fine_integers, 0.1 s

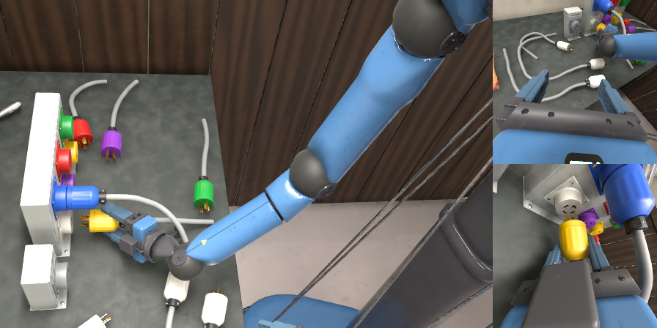R 561 -347 868, 56 -78 -28, -9 -39 92, 49. L 384 55 991, 61 -62 -50, -74 -67 -7, 94. Base. Camera 635 278 1909, -33 -53 -78, -93 34 16
56138,-34699,86782,18751,2963,6351,4867,38356,5508,99129,22248,-10386,13327,9400,0,0,0

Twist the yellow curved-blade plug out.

57154,-31986,86780,18599,2396,6626,3911,38634,5470,99017,22265,-10380,13294,9400,0,0,0
